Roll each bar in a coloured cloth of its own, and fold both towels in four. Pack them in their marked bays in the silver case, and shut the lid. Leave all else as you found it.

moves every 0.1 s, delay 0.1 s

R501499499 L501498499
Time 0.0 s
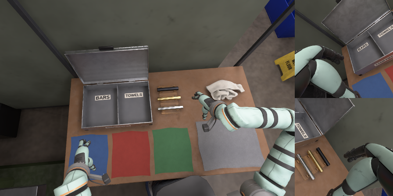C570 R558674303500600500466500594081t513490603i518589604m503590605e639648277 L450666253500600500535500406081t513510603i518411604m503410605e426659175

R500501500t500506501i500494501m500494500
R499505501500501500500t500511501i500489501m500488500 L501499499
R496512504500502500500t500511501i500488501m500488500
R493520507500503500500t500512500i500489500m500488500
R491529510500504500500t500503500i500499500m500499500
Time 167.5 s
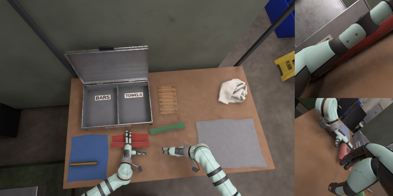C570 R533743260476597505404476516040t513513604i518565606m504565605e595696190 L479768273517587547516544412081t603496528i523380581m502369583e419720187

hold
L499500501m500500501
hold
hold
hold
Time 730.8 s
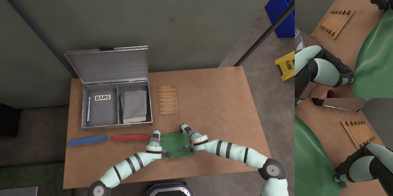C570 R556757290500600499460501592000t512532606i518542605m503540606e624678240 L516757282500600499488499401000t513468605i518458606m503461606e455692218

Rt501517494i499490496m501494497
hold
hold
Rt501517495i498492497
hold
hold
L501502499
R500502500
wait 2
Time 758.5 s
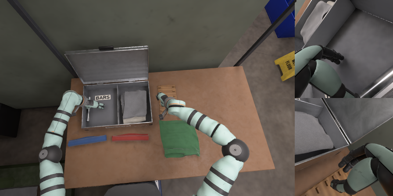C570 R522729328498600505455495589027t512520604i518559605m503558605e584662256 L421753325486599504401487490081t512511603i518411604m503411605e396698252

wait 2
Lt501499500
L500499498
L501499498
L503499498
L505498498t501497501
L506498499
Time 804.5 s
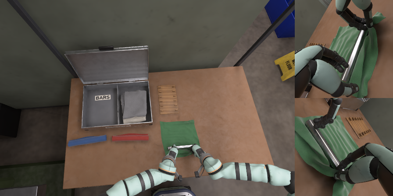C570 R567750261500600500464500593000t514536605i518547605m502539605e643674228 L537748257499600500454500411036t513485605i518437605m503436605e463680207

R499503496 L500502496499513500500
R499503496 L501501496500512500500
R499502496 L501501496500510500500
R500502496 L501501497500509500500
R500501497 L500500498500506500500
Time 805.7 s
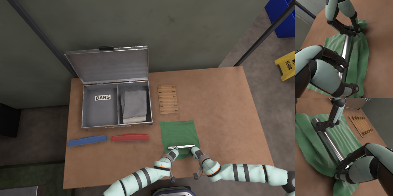C570 R567752259500600500464500593000t514536605i518547605m502539605e643676228 L538750256499600500432499427036t513485605i518437605m503436605e461679206

hold
L500500499
L500502499
L501504498
L501506498
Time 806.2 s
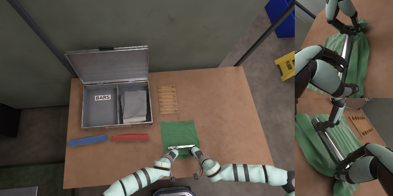C570 R567752259500600500464500593000t514536605i518547605m502539605e643676228 L538751256499600500432499427036t513485605i518437605m503436605e461680206

L500508499
L500509499
L500508499
L500507499
L500506499
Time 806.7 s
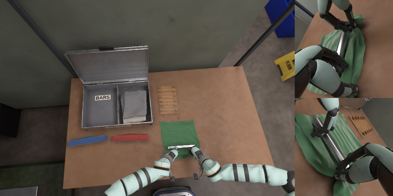C570 R567752259500600500464500593000t514536605i518547605m502539605e643676228 L538756256499600500432499427036t513485605i518437605m503437605e462683206

Lm500499501
L500501499
hold
hold
Lt500494499i500504500m500505500
hold
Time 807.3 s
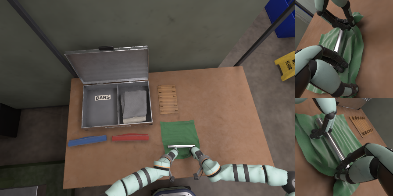C570 R567752259500600500464500593000t514536605i518547605m502539605e642676228 L538757256499600500432499427036t512485605i518437605m503437605e462684206

Lt500495500i500504500
Lt500496500i500504500m500505500
Li500504500
Lt500496500i500504500m500505500
Lt500496500i500504500m500505500
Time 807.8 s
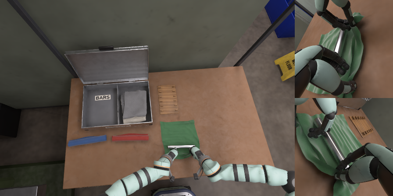C570 R567752259500600500464500593000t514536605i518547605m502539605e643676228 L538757256500600500432500427024t513479604i518442605m503443605e462684206

Lt500496500i500504500m500505500
Lt500496500i500504500m500505500
Lt500496500i500504500m500505500
Lt500496500i500504500m500505500
Lt500496500i500504500m500505500
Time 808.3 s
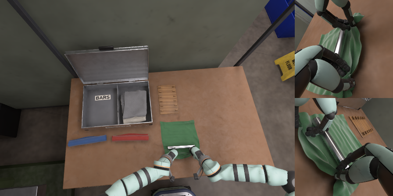C570 R567752259500600500464500593000t514536605i518547605m502539605e643676228 L538757256499600500432500427014t513474604i518447605m503448605e462684206

Lt500496500i500504500m500505500
Lt500496500i500504500m500505500
Lt500495500i500504500m500505500
Lt500495500i500505500m500506500
Lt500495500i500505500m500506500
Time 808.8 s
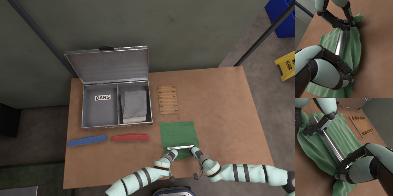C570 R567752259500600500464500593000t514536605i518547605m502539605e643676228 L538757256499600500432500427002t513468605i518453605m503454606e462684206

Lt500494500i500505500m500500499
Lt500493499i500506499
Lt500496499i499507498
Lt500493498i499505498m501504499
Lt501489496i498507497m501506499
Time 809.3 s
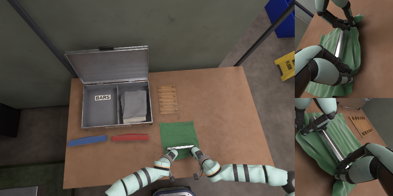C570 R567752259500600500464500593000t514536605i518547605m502539605e642676228 L538757256499600500432499427000t513466606i519455606m503453605e462684206

Lt501487495i499509496m501507498
hold
L499502499i499509497
hold
hold
hold
L499502499
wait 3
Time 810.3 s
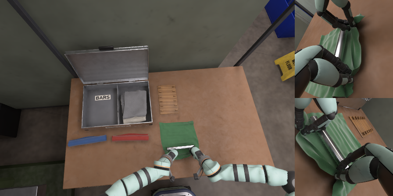C570 R567752259500600500464500593000t514536605i518547605m502539605e642676228 L538757256499600500432499427000t512467605i518456606m504455606e462684207

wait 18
R500498500 L499501500
L499500500500499500500e502497502
R500496500 L499497500500498500500e501496501
R500495501 L499494501500497500500
R500494501 L499490501500497500500t501488496i499508497m500504498
R501494500 L500488500500497500500t501491497i500506498m500503499
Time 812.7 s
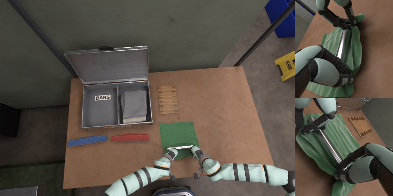C570 R567751260500600500463500593000t514536605i518547605m502539605e643676228 L538755257500600499434499425000t512467605i518456606m504456606e462683207

R501494501 L500487501501497500500t501492498i500505498
R500494501 L500488501501496500500
R500494501 L500489501500497500500
R500495501 L500491501500498500500
R500496500 L500494500500498500500
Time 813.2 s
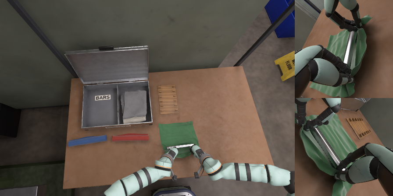C570 R567749261500600500464500593000t514536605i518547605m502539605e643674228 L537750258500600500438500421000t513467605i518455606m504455606e462680206

Re496497501 L500496499
R501498499 L500497499
hold
hold
hold
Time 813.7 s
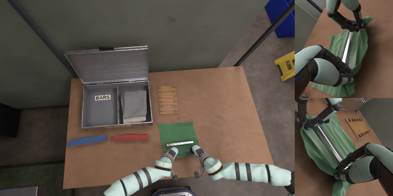C570 R567748261500600500464500593000t514536605i518547605m502539605e643673228 L537749258500600500440500420000t513467606i518455606m504455606e462679207

hold
R500498500 L499498500500499500500
R500497502 L499497501
R501496504 L498496503500498500500
R501495507 L497495505500496500500
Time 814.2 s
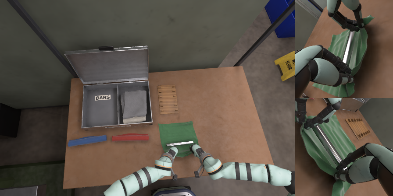C570 R567748262500600500463500593000t514536605i518547605m502539605e642672228 L537748259500600500441500420000t513467606i518455606m504455606e462679207

R501495509 L497493507500495500500
R501495510499500499500 L497493509500496501500
R501495512497500498500 L497494511498496502500
R500495512496500498500 L498495512496496503500t500491497i499507498
R500496512495500498500 L499497512495497503500t500490497m500504498
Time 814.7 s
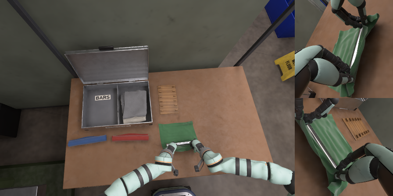C570 R567746268502600497464504593000t514536605i518547605m502539605e641671228 L535746264498600497448497415000t513467605i518455606m504455606e464677208

R500497512495500498500 L498497512495496503500t501489496i499508497
R499499512495501498500 L498499512495496504500t501488496i499509497m500505498
R499501512494500498500 L498500511495496504500t501487495i499510496m500506497
R499502512493500497500 L498502511494496504500
R499503511494500497500 L499504511494496504500e520502509
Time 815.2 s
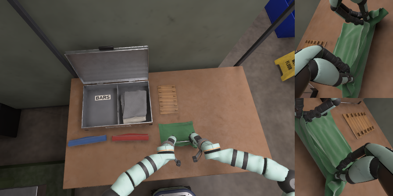C570 R566746274505599487464514592000t514536605i518547605m502539605e636671229 L534746270494599487454486412000t513466605i519454606m504455606e471675212

R500505510494500497500 L499505511494496503500e519504508
R500506509494500497500 L498506510494495503500e519507508
R500508509495500498500 L498508509495494503500
R500508509496500499500 L498508508497494502500
R500508507500500500500 L498508507501494501500
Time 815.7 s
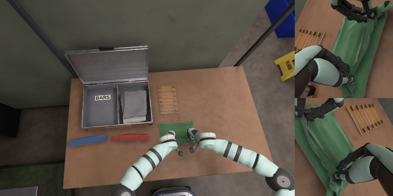C570 R566749280510596475465527590000t514536605i518547605m502539605e628676231 L534749276490596475463473411000t513466605i519455606m504455606e480677216

R501508506505500501500 L497508506504494499500
R501507505507500502500e500504500 L497508504506494499500
R501506503507500502500 L497507503507495499500
R501504501505500502500 L498504501506496498500
R501503500503500501500 L499502500
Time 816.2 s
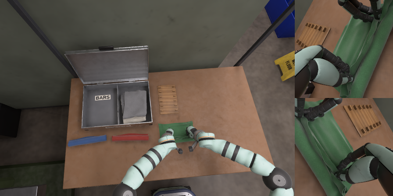C570 R565754284507598482464519591000t514536605i518548605m502540605e627678231 L533754281495598481473480406000t513466605i519455606m504455606e481680216

L499502499502499500500
hold
hold
L499499498
hold
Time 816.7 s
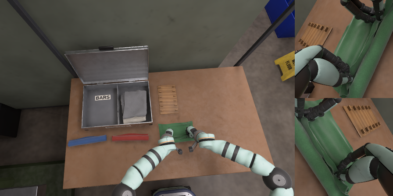C570 R565755285507598484464518592000t514536605i518548605m502540605e628679231 L533755281496599483475483405000t513466605i519455606m504455606e481680216

R501499499t499505498i499497499m501500499 L499499499t500493497i498505498m500502498
R501499500t499495500i499503500m501509500 L499499500t500502499i499497499m500495499
R501498501t498488500i500506500m501513500 L499499500t500509499i499491499m500491499
R501498501t498487500i500507500m501514500 L499499500t500510500i499490499m500491499
R500499500i500505500m500509500 L500498501
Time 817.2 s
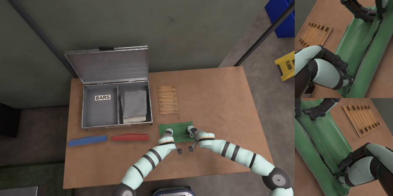C570 R565755286507598484464518592006t513531604i518551605m503549605e628679231 L533755282496599483475483405007t513470604i518451605m503449605e481680216

R499499500t500493500
R499498500t500498500m500501500 L501498500i500499500
R500498500 L500498501
hold
hold
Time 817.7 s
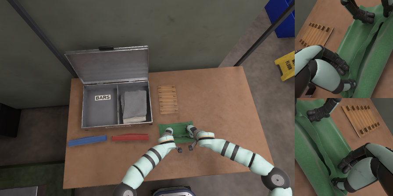C570 R565755286507598484464518592019t513523604i518555605m504555605e627680231 L533755283496599483475483405019t513476605i517445605m503445605e482680216

hold
hold
R500497500501500501500t500494500i500506500m500506500 L500498499t500506500i500494500m500494500
R500496501t500489500i500511500m500511500 L500496501t500512500i500489500m500489500
R500495502501500501500t500490500 L500494503501499500500t500513500i500488500m500488500
R500492504502500501500 L500492504503498499500t500509500
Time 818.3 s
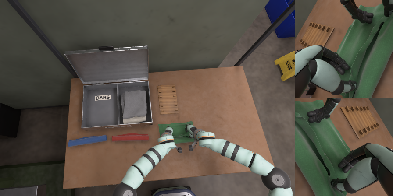C570 R565754287506599484464517592028t513519605i518560605m504560605e627680231 L533754283495599483475483405028t513481605i517440605m503440605e482680216

R500488504503500501500 L500489503503498499500
R501485502503499501500 L499485502503498499500
R502482500503498501500 L499482500503498500500
R504482499503496501500 L500482497503497500500
R512487497504492502500 L503487491504496498500
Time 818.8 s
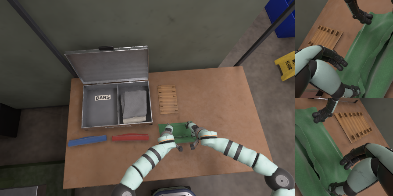C570 R565748289504599489462512592040t512513604i518566605m504566605e629677231 L532748285497599488478488403045t513489605i517432605m503432605e481677216

R520492494505487503500 L506492485506495497500e494489497
R525494494505484504500 L509495481507495497500
R527496494505483504500 L510496479507494497500
R527497493505483504500 L509496479506494497500
R527497493504483504500 L509496480506494496500
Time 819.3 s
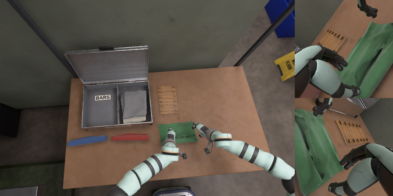C570 R576744288500600499441501580040t512513604i518566605m504566605e646676227 L536744278502600500487500401045t513489605i517432605m503432605e476671214

R526497493504483504500 L510497481507494496500
R525497493504484505500 L510498481508494497500
R525498493503484505500 L512501481508494496500
R524499493503483504500 L514503482509494496500
R523499493502482504500 L514503483509494496500
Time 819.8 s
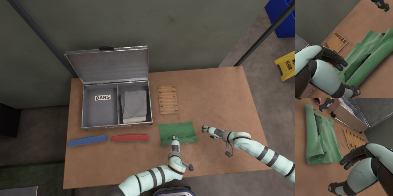C570 R589743285492600506421490560040t512513604i518566605m504566605e662682219 L541743269508599513498514401045t513490605i517432605m503432605e474674213

R523499493502483504500 L514502483509494496500e511514505
R521499493502484504500 L512502484509494496500e512514505
R517499494502487503500 L511502487508495497500
R511499495501491502500 L508501490505496498500
R506498497500494502500 L504500494503498499500
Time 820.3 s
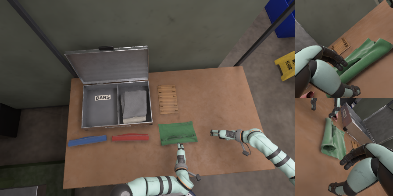C570 R602743282482598506407481530040t512513604i518566605m504566605e670692213 L550745261513594533512531406045t513490605i517432605m503432605e479681215

R502498498500497501500 L501500496502499499500
hold
L499498499500500500500
hold
hold
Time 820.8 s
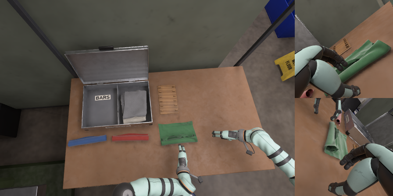C570 R604743281480598505405479525040t512513604i518566605m504566605e670693212 L551746260513592536514534407045t513490605i517432605m503432605e481683216

hold
L499499499
L498499499
hold
L499499498
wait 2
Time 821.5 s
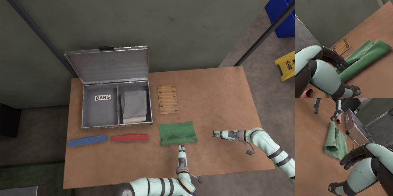C570 R604743281480598505405479525040t512513604i518566605m504566605e670693212 L551746259513592536514534407045t513490605i517432605m503432605e480683216

Lt513515499i500490500m500486500
Lt512518499i500488500m500483500
Lt512522497i501483498m500483500
Lt511519494i502483497m500483498
Lt512517492i502483495m500483496
Lt512513492i502484494m500483495
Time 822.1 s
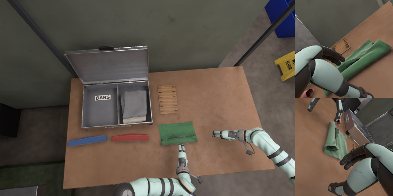C570 R604743281480598505405479525040t512513604i518566605m504566605e670693212 L551746259513592536514534407081t527512602i518415604m503413605e480684216

Lt512508493i502484492m501483493
Lt513505493i502485491m501484492
Lt514504492i502487491m500487493
Lt514502492i501490491m500491495
Lt513500493i501491491m500494497
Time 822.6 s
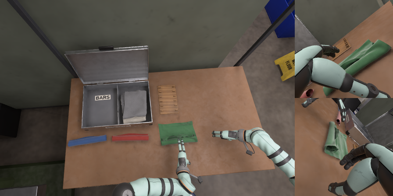C570 R604743281480598505405479525040t512513604i518566605m504566605e670693212 L551746259513592536514534407081t547523592i521391593m504387595e480684216

Lt511499495i501492491m500495498
Lt509498496m500496498
L499499499t509498494m500496497
L499500499t510501491m500495497
L500501500501500500500t510501491
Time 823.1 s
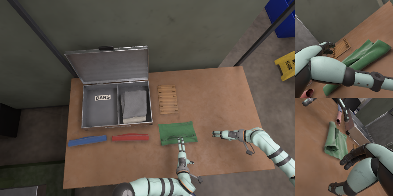C570 R604743281480598505405479525040t512513604i518566605m504566605e670693212 L551746260513592536514534407081t564519585i523380582m504379591e480684216

L501502500502500499500t508499494m500496498
L501503500502499499500t508498493m500496497
L501504500502499499500t510499489
L501505500503500499500t510499488
L501505500503500499500t509498489e501512499
